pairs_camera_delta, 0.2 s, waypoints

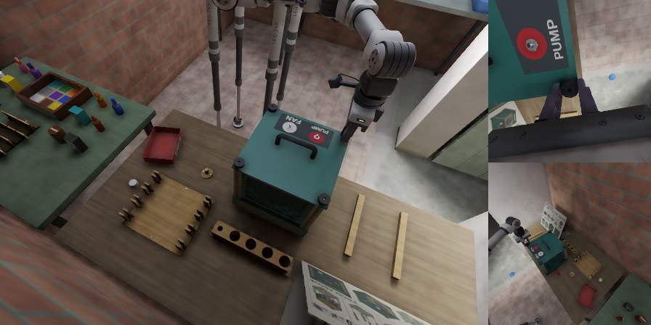R 283 -81 656, -3 54 84, 39 -77 51, 26. Base. Camera 748, 3 -54 -84

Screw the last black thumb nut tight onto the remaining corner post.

position x=+0 y=-1 z=-1 rotation rx=-0.9 ry=+16.9 rz=+26.0 grip=-6
